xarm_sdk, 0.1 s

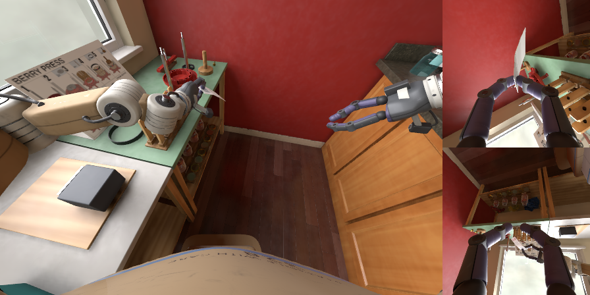R 399 -303 1047, 38 51 -77, -83 56 -4, 13, tips 0 -15 146, 0 15 147. L 573 66 1037, 92 -26 -29, -17 38 -91, 0, tips 0 6 145, 0 -5 146. Base. Head 0 52. Camera 101 -2 1312, 62 0 -79, 0 -100 0
right.set_servo_cartesian([399.5, -303.0, 1046.5, -177.0, 39.3, -122.1])
right.set_gripper_position(88)
right.move_thumb(0.0, -15.1, 145.7)
right.move_index(0.0, 14.6, 146.6)
left.set_servo_cartesian([572.7, 65.9, 1037.4, -107.5, 17.9, -111.2])
left.set_gripper_position(0)
left.move_thumb(0.0, 6.4, 144.7)
left.move_index(0.0, -5.4, 145.8)
base.move(0.0, 0.0, 0.0)
head.move(0.0, 51.6)

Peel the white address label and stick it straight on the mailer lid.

right.set_servo_cartesian([399.5, -302.7, 1046.7, -177.0, 39.3, -122.1])
right.set_gripper_position(91)
right.move_thumb(0.0, -15.3, 145.7)
right.move_index(0.0, 14.8, 146.3)
left.set_servo_cartesian([573.0, 67.1, 1036.7, -107.6, 17.9, -111.2])
left.move_thumb(0.0, -0.7, 141.3)
left.move_index(0.0, 8.6, 138.6)
head.move(0.2, 51.5)
